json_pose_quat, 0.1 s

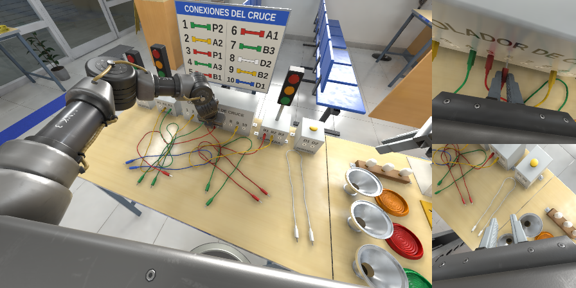R 442 -374 297, 30 30 -91, 71 -71 0, 26. L 680 107 61, 43 -8 -90, -18 -98 0, 12. Base. Camera 125 11 619, 62 10 -78, 16 -99 0
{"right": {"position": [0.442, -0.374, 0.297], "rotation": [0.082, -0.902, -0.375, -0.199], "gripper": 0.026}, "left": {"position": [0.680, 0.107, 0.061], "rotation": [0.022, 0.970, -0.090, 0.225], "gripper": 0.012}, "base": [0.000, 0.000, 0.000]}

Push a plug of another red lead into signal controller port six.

{"right": {"position": [0.441, -0.374, 0.297]}, "left": {"position": [0.689, 0.105, 0.061], "rotation": [0.022, 0.970, -0.090, 0.226], "gripper": 0.000}}
